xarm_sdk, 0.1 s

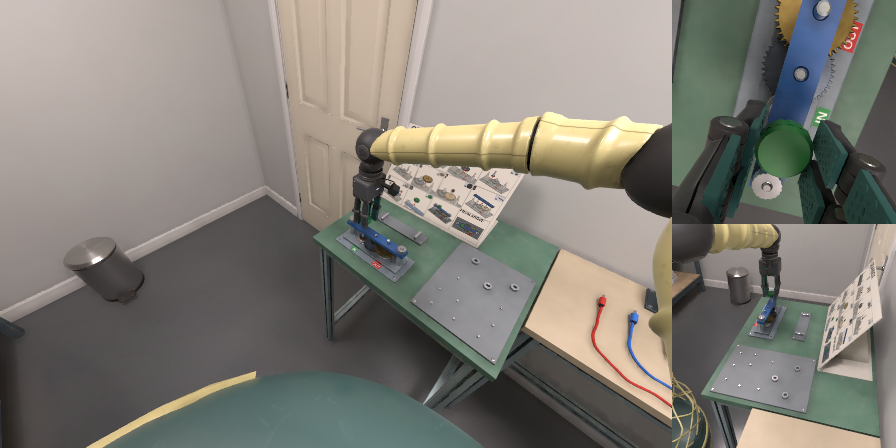R 629 345 120, 1 0 -100, -99 11 -1, 34. Camera 115 51 640, 57 45 -69, 63 -78 0
arm.set_servo_cartesian([629.4, 345.2, 119.8, -179.5, 0.0, -96.5])
arm.set_gripper_position(261)

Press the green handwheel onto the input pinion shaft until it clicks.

arm.set_servo_cartesian([628.8, 344.6, 117.6, -179.5, 0.0, -96.0])
arm.set_gripper_position(189)
